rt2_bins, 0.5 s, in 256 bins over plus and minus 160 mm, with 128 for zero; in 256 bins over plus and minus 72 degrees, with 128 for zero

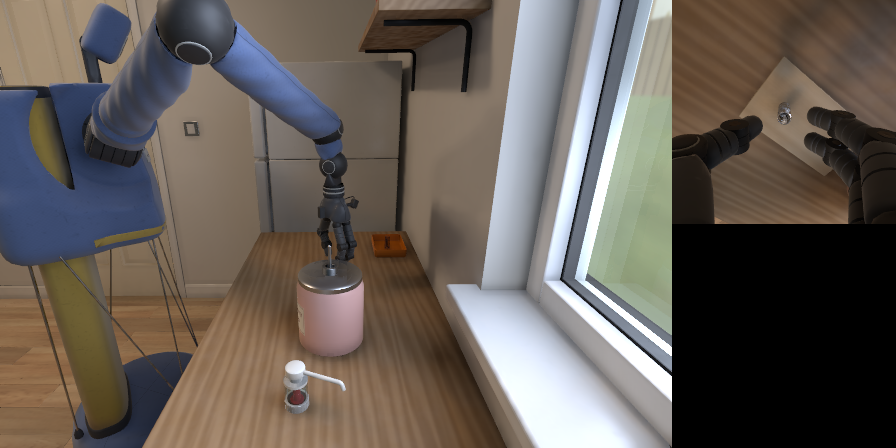R 558 -583 96, 0 0 -100, 4 -100 0, 46, tips 0 -34 176, 15 33 178, -15 34 178. Base. Camera 54 -1435 548, 48 81 -34, 86 -52 -1

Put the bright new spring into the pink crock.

0 128 128 127 128 128 128 178 128 128 128 128 128 128 128 128 128 128 128 128
